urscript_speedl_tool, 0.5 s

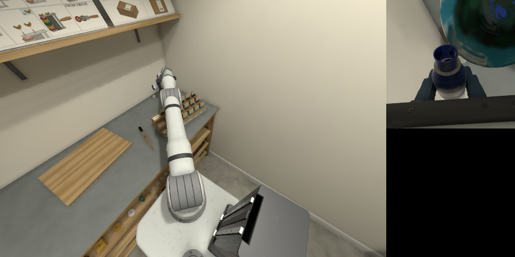R -286 599 974, -47 75 46, 31 63 -71, 40. Base. Camera 1574, 0 76 65, 100 0 0

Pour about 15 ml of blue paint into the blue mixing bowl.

speedl(in_tool([0.000, 0.000, 0.000, 0.00, 0.00, 0.00]), a=5)
rq_move(253)
set_base([0.000, 0.000, 0.000])
